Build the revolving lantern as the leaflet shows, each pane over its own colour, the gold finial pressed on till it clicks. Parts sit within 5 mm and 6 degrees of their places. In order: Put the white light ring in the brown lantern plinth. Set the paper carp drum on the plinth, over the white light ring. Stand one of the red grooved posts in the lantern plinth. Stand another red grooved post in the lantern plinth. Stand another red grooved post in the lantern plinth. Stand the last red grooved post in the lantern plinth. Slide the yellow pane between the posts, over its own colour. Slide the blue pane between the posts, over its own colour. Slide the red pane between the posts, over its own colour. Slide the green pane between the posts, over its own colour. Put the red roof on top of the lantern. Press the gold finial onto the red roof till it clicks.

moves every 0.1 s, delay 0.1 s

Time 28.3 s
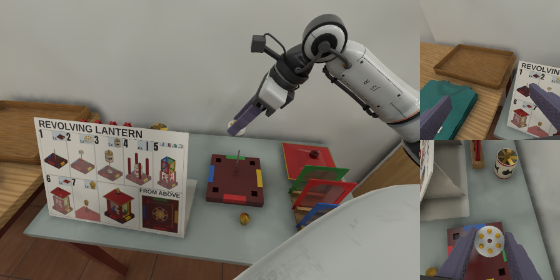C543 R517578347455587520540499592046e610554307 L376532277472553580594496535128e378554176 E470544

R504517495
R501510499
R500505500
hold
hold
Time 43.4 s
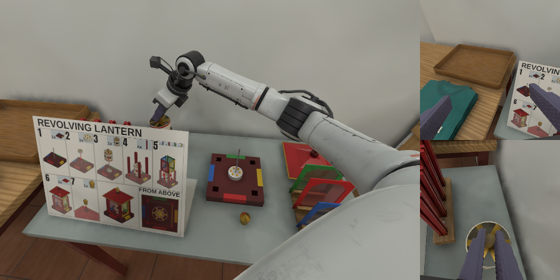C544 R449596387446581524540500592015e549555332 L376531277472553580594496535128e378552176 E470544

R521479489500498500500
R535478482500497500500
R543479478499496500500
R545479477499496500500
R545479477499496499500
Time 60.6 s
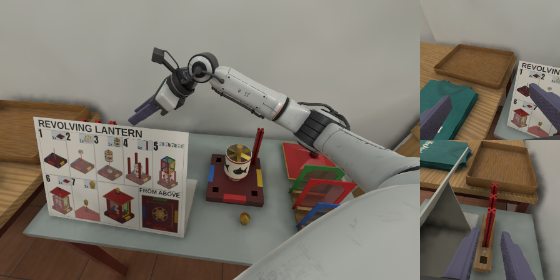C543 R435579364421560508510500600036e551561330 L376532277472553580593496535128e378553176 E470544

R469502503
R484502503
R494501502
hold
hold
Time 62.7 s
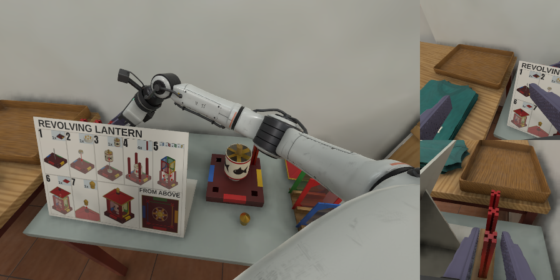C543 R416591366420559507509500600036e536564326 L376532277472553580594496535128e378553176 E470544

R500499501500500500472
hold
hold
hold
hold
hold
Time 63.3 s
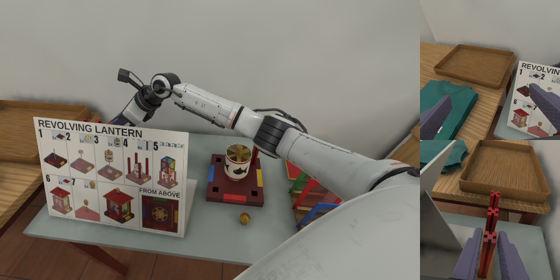C543 R416591366420559507509501600017e536563326 L376532277472553580594496535128e378553176 E470544

R500499499
R500494500
R500487500
R500479500
R500475500
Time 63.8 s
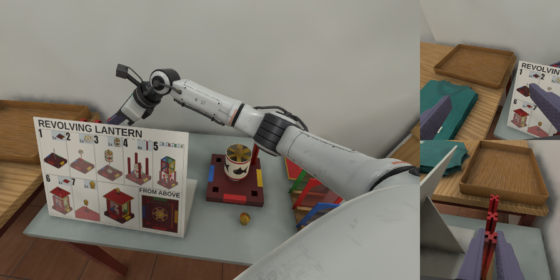C544 R416586366420559507509500600017e536561327 L376532277472553580594496535128e378553176 E470544

R500476500
R500483500
R500491500
hold
hold
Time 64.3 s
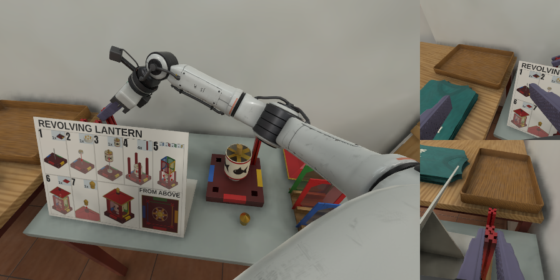C544 R416578366420559507509501600017e535558329 L376532277472553580594496535128e378553176 E470544

hold
R508497501
R518493501
R532488501
R542484501
R549481500
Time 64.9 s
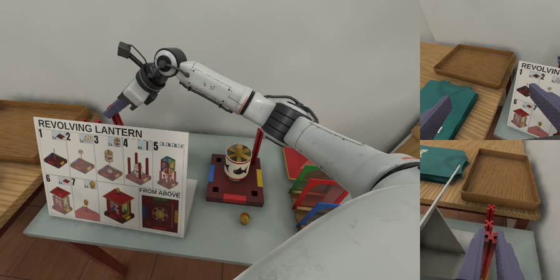C544 R426575366420559508510500600017e547558331 L376532277472553580594496535128e378553176 E470544

R551480499500499500500
R551480496
R550480493
R549480490
R549480487
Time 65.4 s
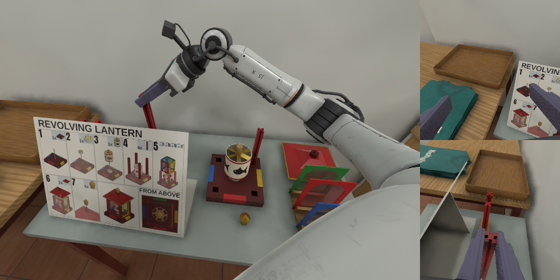C544 R453564364420559508510500600017e571555330 L376532277472553580594496535128e378553176 E470544

R548480482
R546480479
R545479477500500500500
R545479476
R545480476
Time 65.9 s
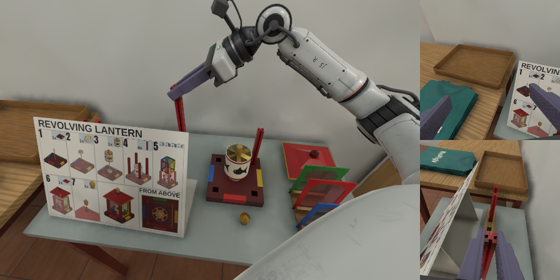C544 R479552354420559509510499599017e596548321 L376532277472553580594496535128e378553176 E470544

R545480476
R544480476
R543480476
R541480476
R540480477e530439439
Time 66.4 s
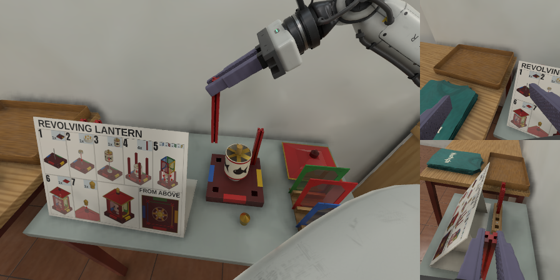C544 R503542342420559508510500600017e620526298 L376532277472553580594496535128e378553176 E470544

R542483477500500500500e522458437
R545488477
R543504478
R536523481
R524540487
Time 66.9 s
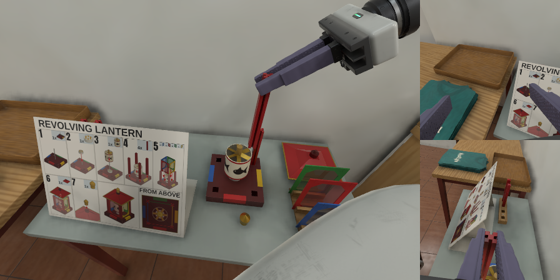C543 R525539330419559509510499599017e629514266 L376532277472553580594496535128e378553176 E470544

R512549494500500499500
R505554498
R502555500
R500554500
R500552500
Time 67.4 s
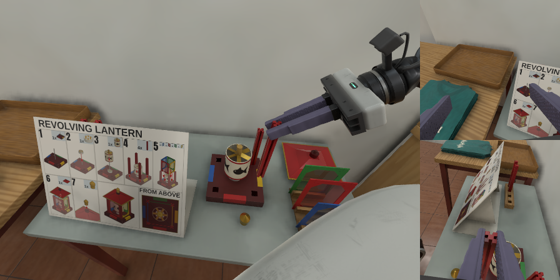C543 R530566327419559509510499599017e629516263 L376532277472553580594496535128e378553176 E470544

R501541501
R501527501
R501514500
R500506499
hold
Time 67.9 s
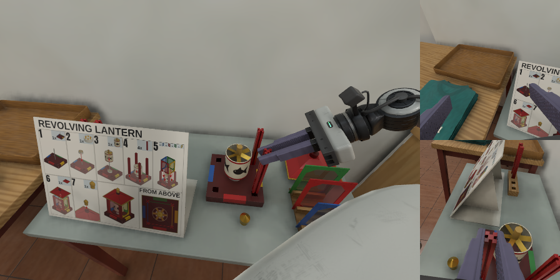C544 R530583327420559509510499599017e629517267 L376532277472553580594496535128e378553176 E470544

R500500500
hold
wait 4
R500499500
hold
R500499500
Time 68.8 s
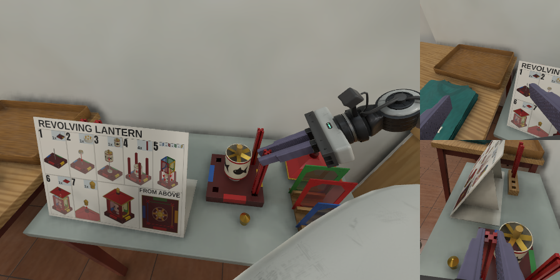C543 R530582327420559509510499599017e629517267 L376532277472553580594496535128e378553176 E470544

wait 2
R500503499499501500500
R499507499
R499508499
R500508500
R500511500
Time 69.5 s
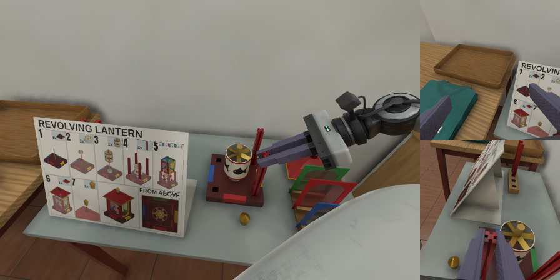C544 R530585327420559509511500599017e629518268 L376532277472553580594496535128e378553176 E470544

R500513500
R500512500
R500510500
R500506500
hold
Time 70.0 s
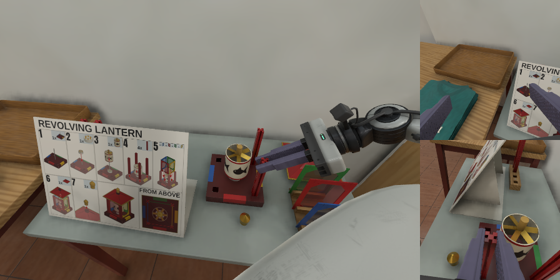C543 R530591327420559509511500599017e629519270 L376532277472553580594496535128e378553176 E470544

hold
R500501500500500500519
hold
hold
hold
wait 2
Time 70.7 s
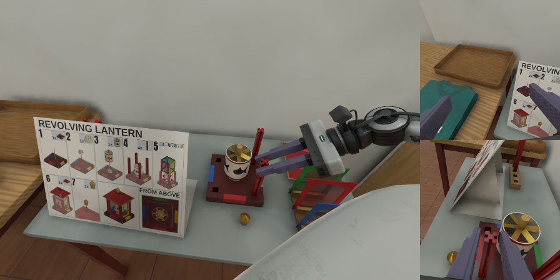C544 R530591327420559509511500599036e629519270 L376532277472553580594496535128e378553176 E470544

R502495500
R505488499
R508476499
R511462499
R502460504
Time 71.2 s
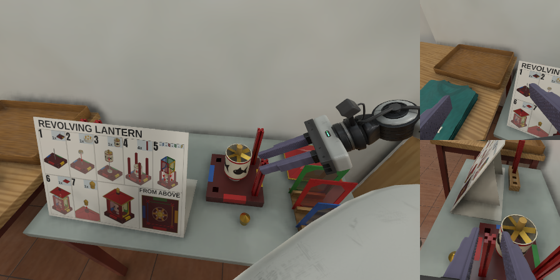C544 R533584326420559509511500599036e630516263 L376532277472553580594496535128e378553176 E470544

R483470515
R467485526
R459496532
R457501533
R455503532
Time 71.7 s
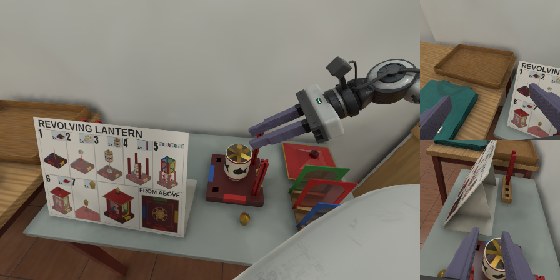C544 R519573338420560508511500599036e626520284 L376532277472553580594496535128e378553176 E470544

R453503529
R451503526
R450503523
R448504519e464532543
R447504516
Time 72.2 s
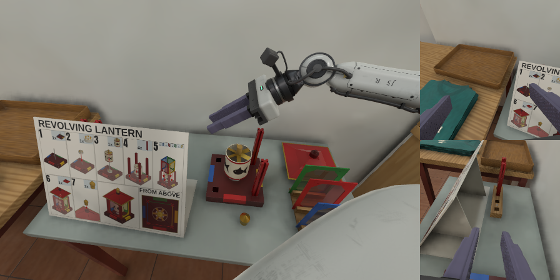C544 R493575352420559508511501599036e610539311 L376532277472553580594496535128e378553176 E470544

R446503513
R446504510
R446504509
R446504509
R446504510
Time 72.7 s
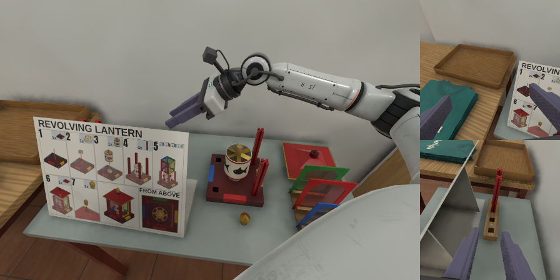C544 R464576358420559508511501599036e585549327 L376532277472553580594496535128e378553176 E470544

R445504510
R445504510501500501500
R446504509
R446504510
R447503510
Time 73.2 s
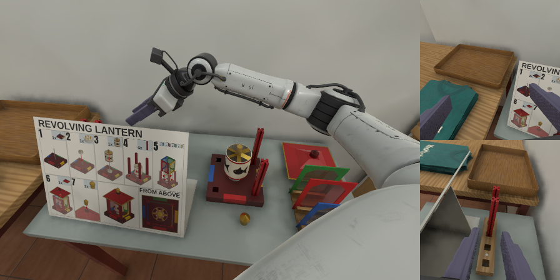C544 R434578362419559508511501599036e555551333 L376532277472553580594496535128e378553176 E470544

R448504510
R456503508
R470502506
R484501505
R493501503
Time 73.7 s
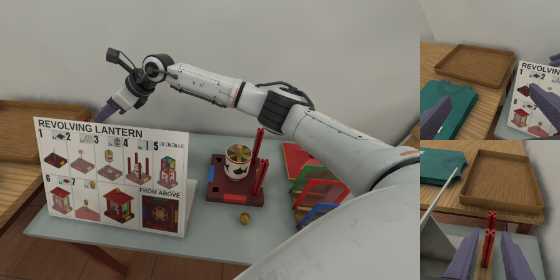C543 R412579366419559508511501599036e534550331 L376532277472553580594496535128e378553176 E470544

hold
hold
R500500500
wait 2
R497504500
R494509500
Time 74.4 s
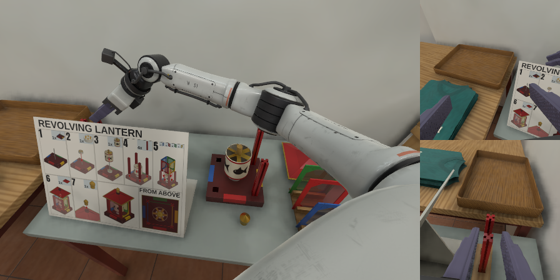C543 R410579367419559509511500599036e533550330 L376532277472553580594496535128e378553176 E470544

R490516501
R488520502500501499500
R489519501
R492515501
R494512501
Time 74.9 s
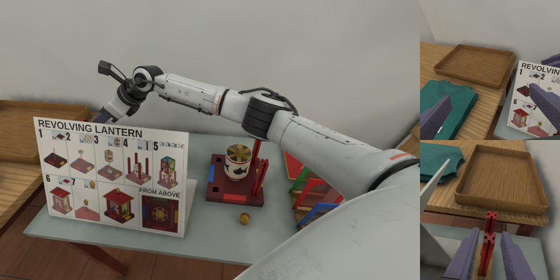C543 R405588367420559509511500599036e526553327 L376532277472553580594496535128e378553176 E470544

R495509500
R498505500
hold
R500500500
R500500500500500500472
hold
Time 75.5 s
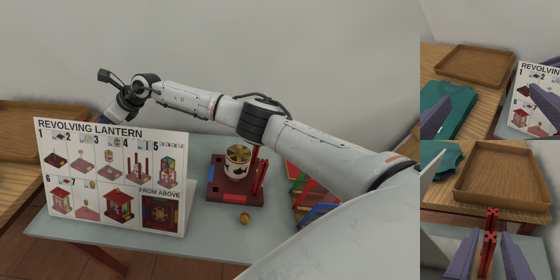C543 R404591367420559509511500599036e524553326 L376532277472553580594496535128e378553176 E470544

R500500500
hold
hold
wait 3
R500497500
R500491500
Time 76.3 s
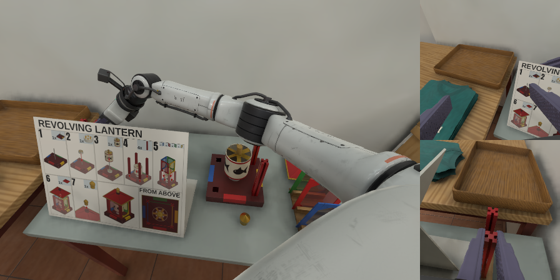C543 R404591367420559509511500599017e524553326 L376532277472553580594496535128e378553176 E470544

R500482500
R500475500
R500475500
R500480500
R500487500
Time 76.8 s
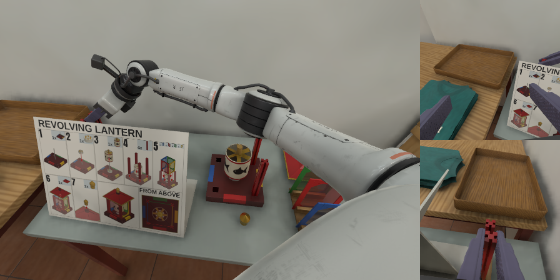C543 R404581367420559509511500599017e525548328 L376532277472553580594496535128e378553176 E470544

R500494500
hold
hold
hold
R508500500
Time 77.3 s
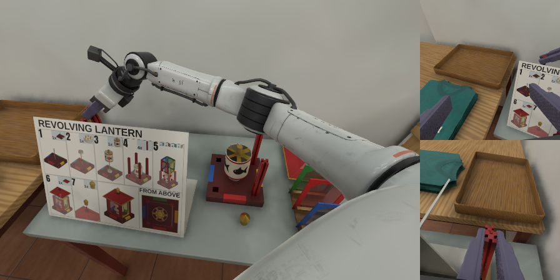C543 R404578367420559509512500599017e525547328 L376532277472553580594496535128e378553176 E470544

R518500499
R534500498
R546501496
R552501496
R554500496
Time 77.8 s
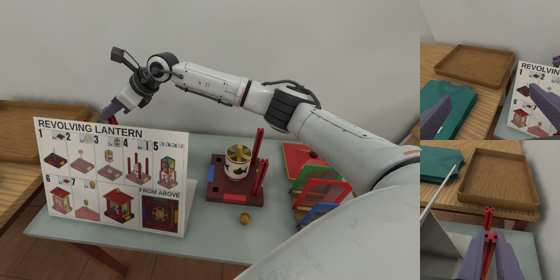C544 R423578366420559510512499599017e546550333 L376532277472553580594496535128e378553176 E470544

R554501496
R554501495
R555500496e554497492
R555500496e552495489
R554500496e551494485
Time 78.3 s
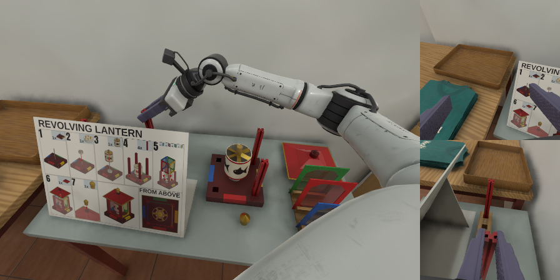C543 R452579364420559510512499599017e576550330 L376532277472553580594496535128e378553176 E470544

R554501496
R555501496500499500500
R555500496
R554500497
R554500497
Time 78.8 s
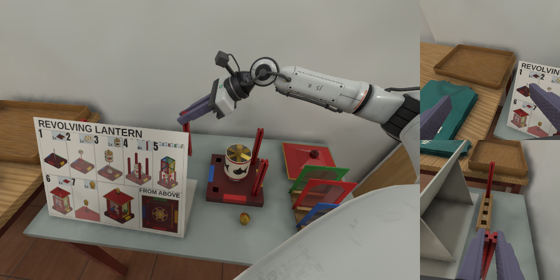C543 R482579362420559510512499599017e601545318 L376532277472553580594496535128e378553176 E470544

R553500497
R548501497
R531506498
R514511499
R505510500
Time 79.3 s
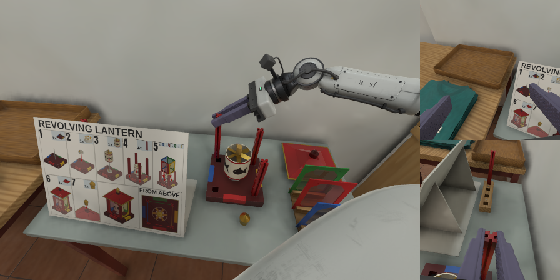C543 R502582361420559509511499599017e614537306 L376532277472553580594496535128e378553176 E470544

hold
hold
hold
R500505500
R500509500
R500512500
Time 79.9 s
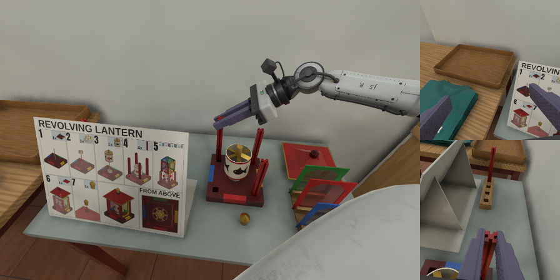C543 R503584361420559509511499599017e614537306 L376532277472553580594496535128e378553176 E470544

R500514500
R500515500
R500514501
R500508500
R500502500
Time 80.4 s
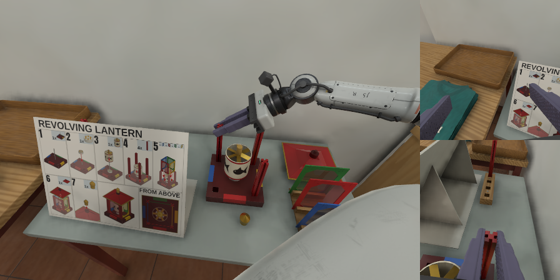C543 R503591361420559509511500599017e613539307 L376532277472553580594496535128e378553176 E470544

hold
hold
R500500500500501500519
hold
R500500500500500500500
hold
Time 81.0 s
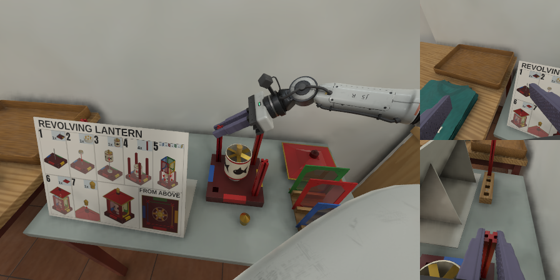C543 R503591361420559510512499599036e614539307 L376532277472553580594496535128e378553176 E470544

hold
hold
R502496500
R505490500
R508479499
R511467498
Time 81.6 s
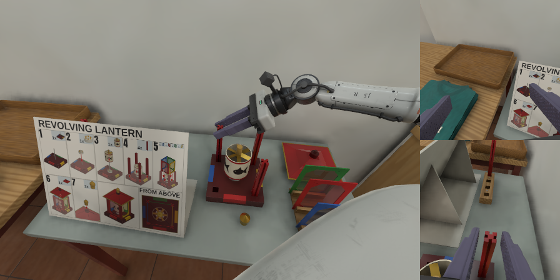C544 R504588361420559510512500599036e615537305 L376532277472553580594496535128e378553176 E470544

R510466498
R505473499
R501484500
hold
hold
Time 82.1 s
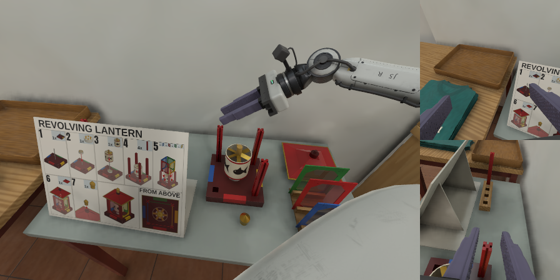C544 R507575360420559510512499599036e617533303 L376532277472553580594496535128e378553176 E470544

hold
hold
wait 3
B500500497
B499500488
B498500474
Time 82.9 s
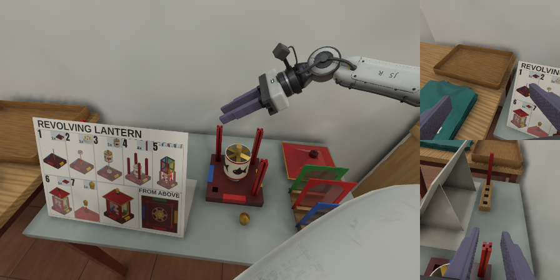C544 R507575360420559510512500599036e617533303 L376532277472553580594496535128e378553176 E470544

R501500500 L501500501 B496500460
R502500500 B495500449
B495500440
R501500500 B494501433
L501500501 B494501428
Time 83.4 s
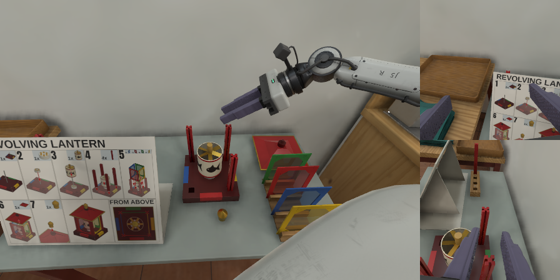C544 R508575360420559510512499599036e617533303 L376532277472553580594496535128e378553176 E470544

B493500426
B494500426
B494500429
B494501435
B495501444
